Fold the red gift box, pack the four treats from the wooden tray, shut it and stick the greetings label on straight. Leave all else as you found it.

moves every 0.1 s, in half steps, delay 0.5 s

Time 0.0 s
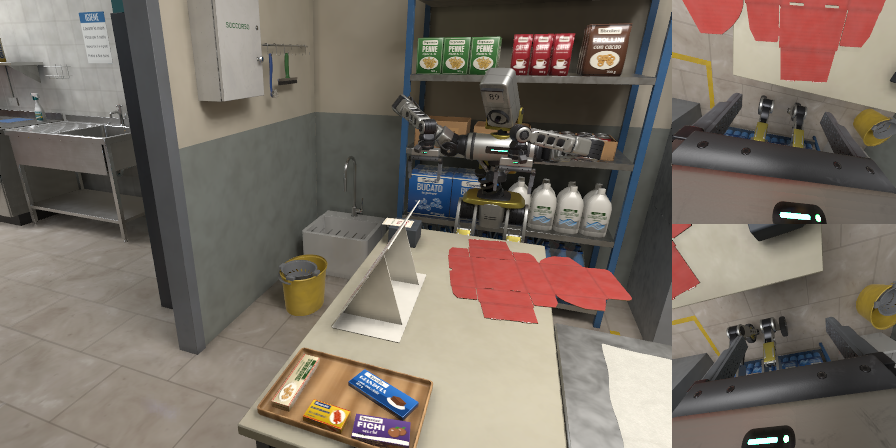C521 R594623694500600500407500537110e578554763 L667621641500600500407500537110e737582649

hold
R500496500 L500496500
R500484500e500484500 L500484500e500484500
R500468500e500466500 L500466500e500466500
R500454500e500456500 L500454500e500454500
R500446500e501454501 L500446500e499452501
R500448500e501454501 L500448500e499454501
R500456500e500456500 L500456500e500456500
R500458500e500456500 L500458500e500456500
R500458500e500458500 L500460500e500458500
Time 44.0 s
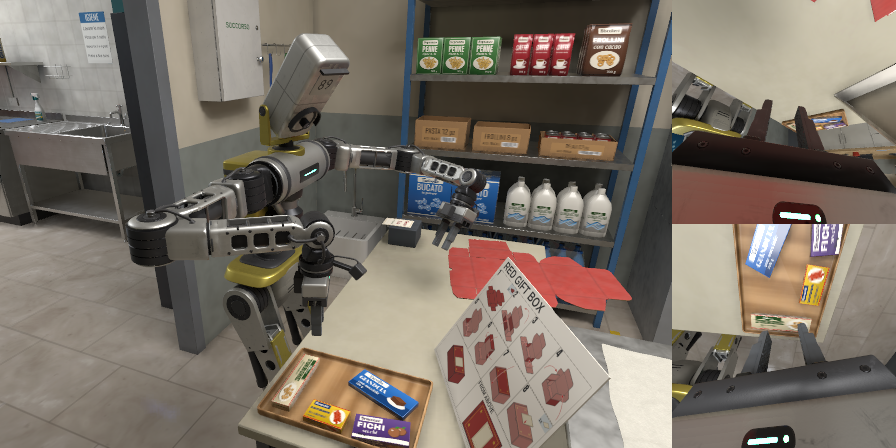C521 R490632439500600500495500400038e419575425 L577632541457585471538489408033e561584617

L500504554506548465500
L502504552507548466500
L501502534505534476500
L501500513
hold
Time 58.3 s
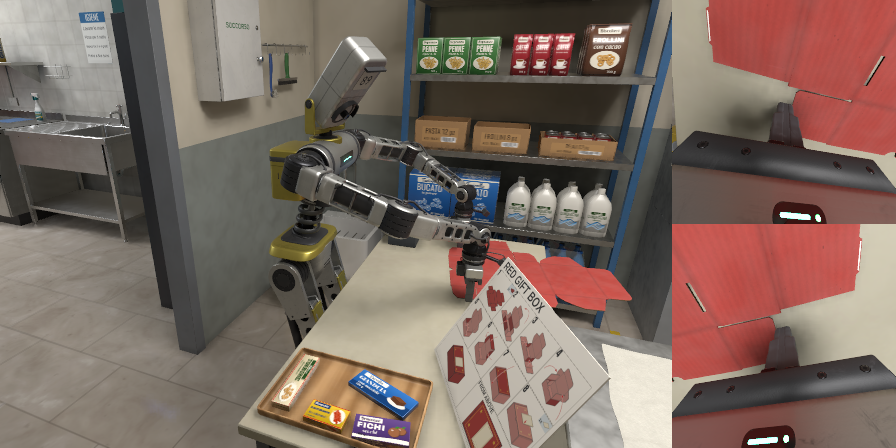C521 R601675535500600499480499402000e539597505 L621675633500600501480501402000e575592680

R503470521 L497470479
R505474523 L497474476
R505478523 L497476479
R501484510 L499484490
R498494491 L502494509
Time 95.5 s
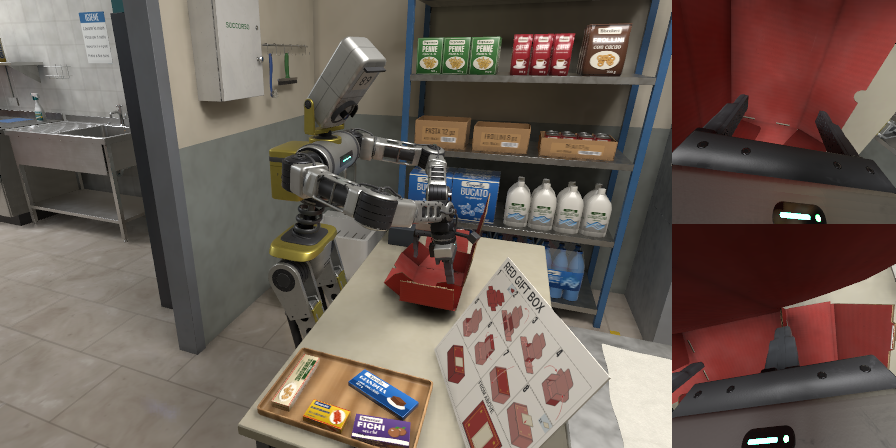C521 R583654525520598493464501407000e523581479 L578653568501600499407501536095e587587637

L505536520
L514518501
L527500489
L539490484
L546488482e506482486
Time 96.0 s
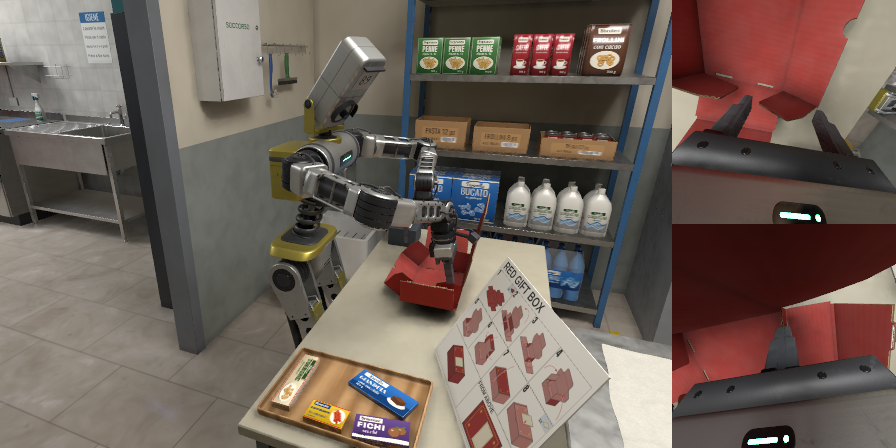C521 R583654525520598493464501407000e523581479 L573653591500600499407501536085e585585660

L546492482e506484486
L546498480e505494485
L546504480
L543510482
L540516485
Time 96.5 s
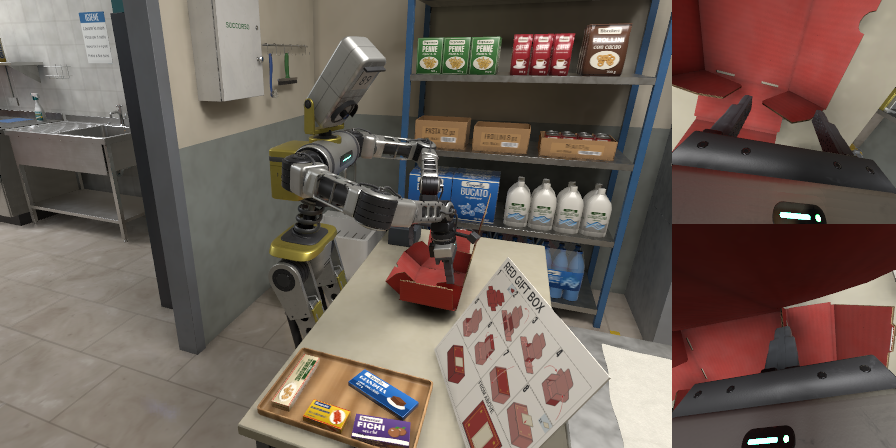C521 R583654525520598493464501407000e523581479 L578654590500600500407500536085e585586661

L526516490
L510512496
L501510501
L500510500
L500508500
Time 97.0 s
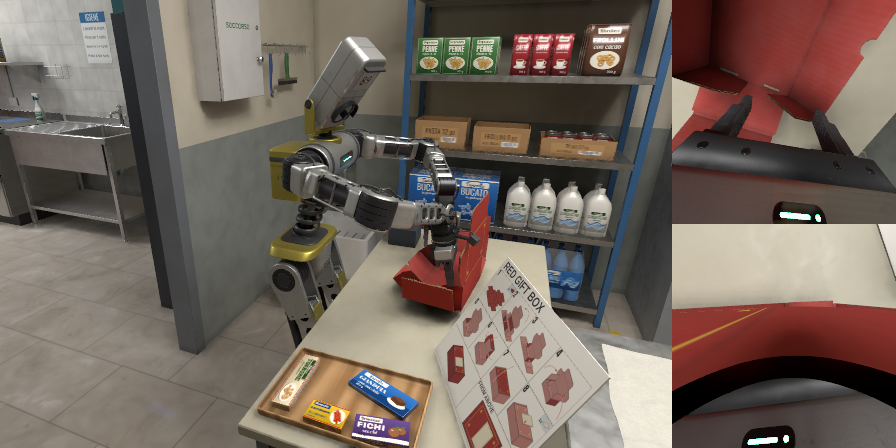C521 R583655524520598493464500407000e523582479 L590655586499600500407499536085e586584656

hold
hold
hold
R500512500 L500470497
R500514500 L499442499500502500494
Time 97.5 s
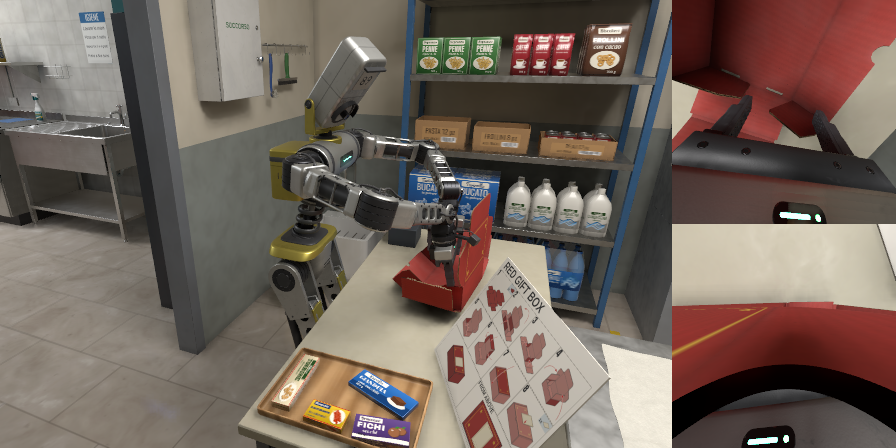C521 R583655524520598493464500407000e523582479 L592657585500600500407500536085e586586655

R499518499 L494442511500508500500
R499520499 L488464522500518500492
R499524499 L484490528500524500500
R499526499 L484510528501524501500
L492532518501516501500
L503544506
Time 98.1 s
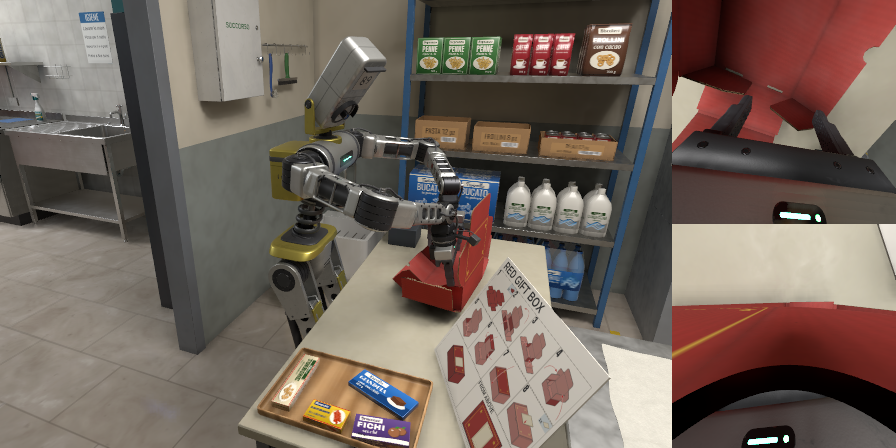C521 R583655524520598493464500407000e523582480 L592650585500600500407500537079e586582657

L504534499
hold
hold
L503502500
hold
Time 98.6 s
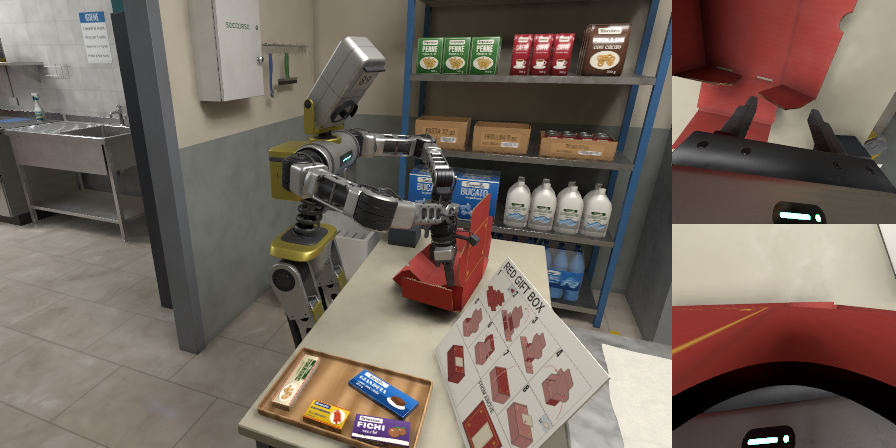C521 R583655524520598493464500407000e523582480 L588649591500600500415500552071e585582662

L504506496
L509510492
L519506485
L529498482e507490481
L534494478
L534498480
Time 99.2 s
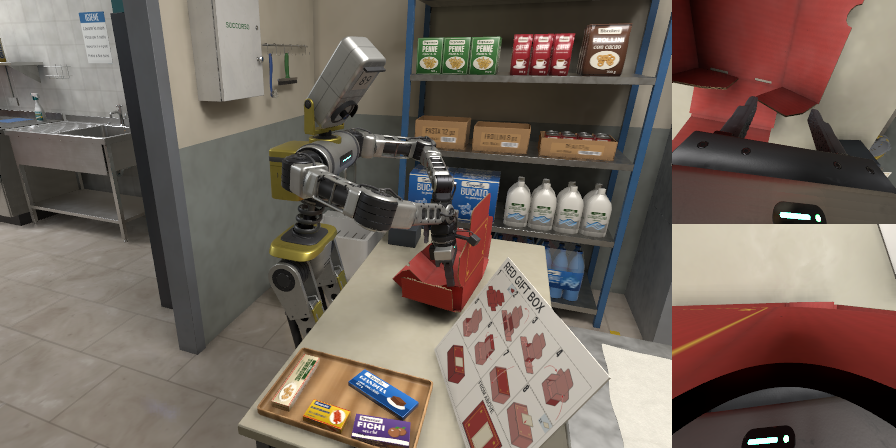C521 R583655524520598493464500407000e523582480 L588654591500600500415500552071e585584662

L522502486
hold
hold
L504504499
L506504497
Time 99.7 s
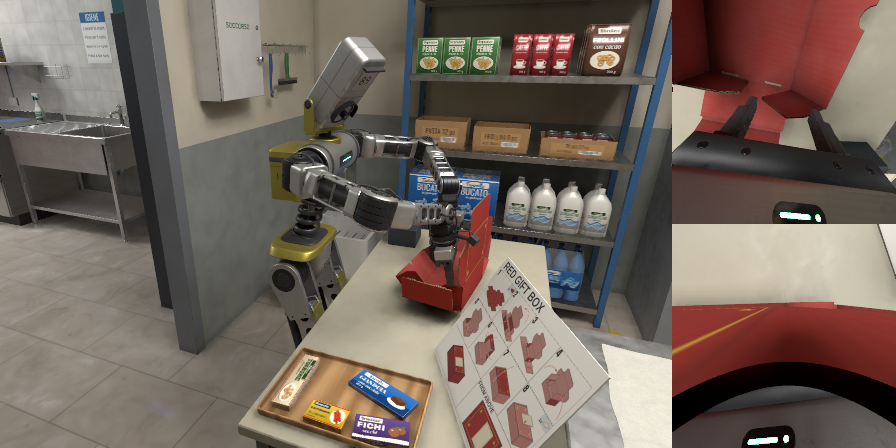C521 R583655524520598493464500407000e523582480 L593653588500600500415500552072e586583658

L516506491
L528508483
L535510479
L535514479
L532518479
L528518483
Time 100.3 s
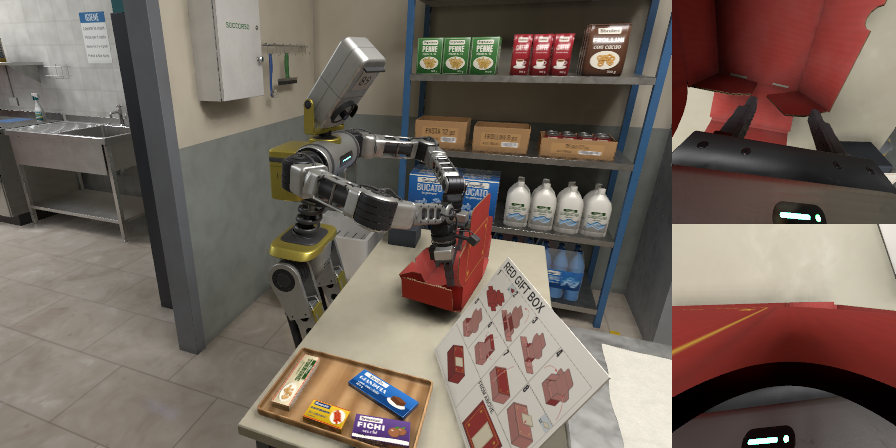C521 R583655524520598493464500407000e523582480 L596653586500600500415500552072e586583656

L518518490
L509516495
L504516499
L501518501
L501520501
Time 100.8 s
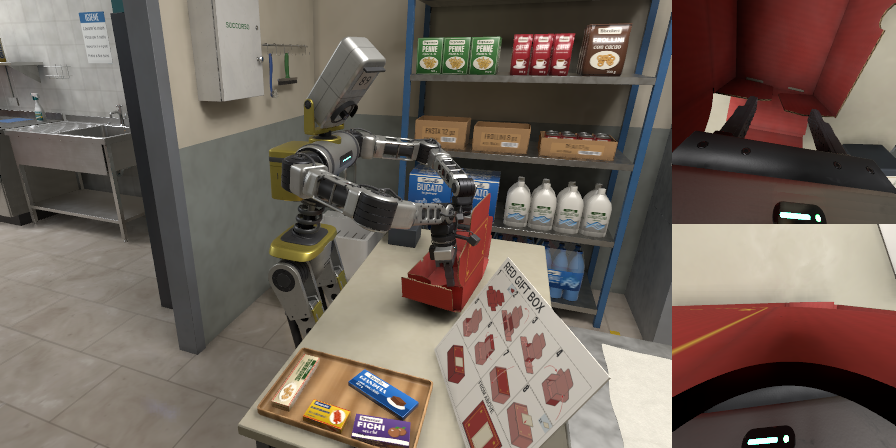C521 R583655524520598493464500407000e523582480 L603654581500600500415499552071e587585650

L499522501
L499522501
hold
hold
R499516499
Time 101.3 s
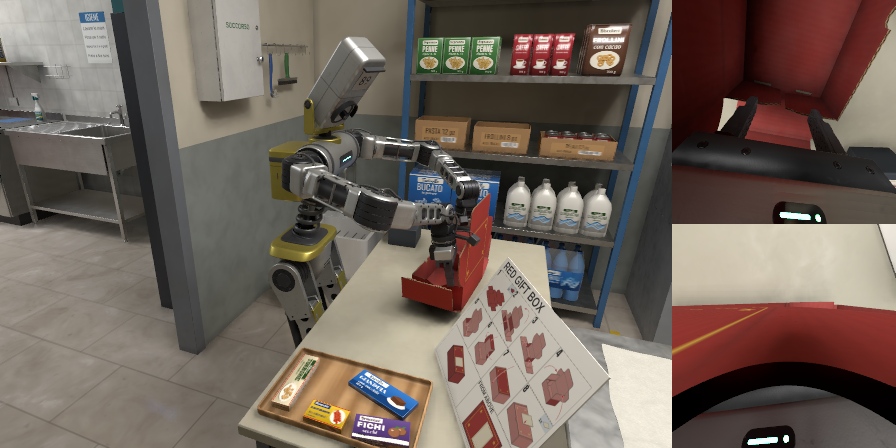C521 R583655524521598493464501407000e523582480 L606655580500600500415500552071e587585648

R499506499
R497490500
R494472500500500500510e495480494
R475448493500502500506e481464482
R451436482503504500515
R434446466513508499500
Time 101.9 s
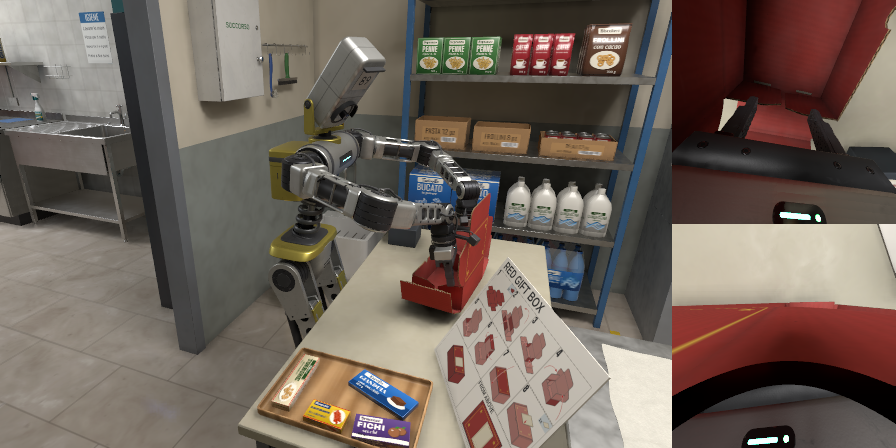C521 R583655524520598493464500407000e523582480 L606655580499600500415499553071e587585647

R430458450520514498536
R429472440523518498500
R432480434524518497518
R440496430529514493500e360504468
R448514428535510488513e358510483
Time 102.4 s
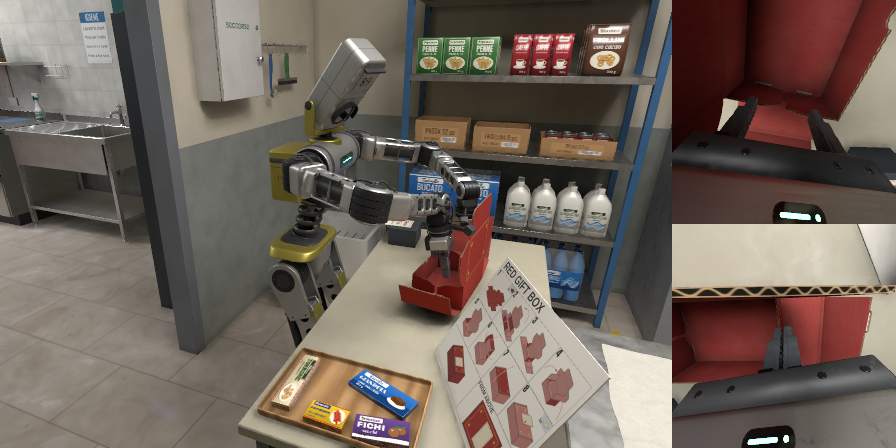C521 R578646523520598493463501407009e518576475 L606655580500600500415500553071e587586648

R465538437539504481500e377512495
R478556449542500475500
R490562468545500473500
R498562486545500473500
R504562496541500474500
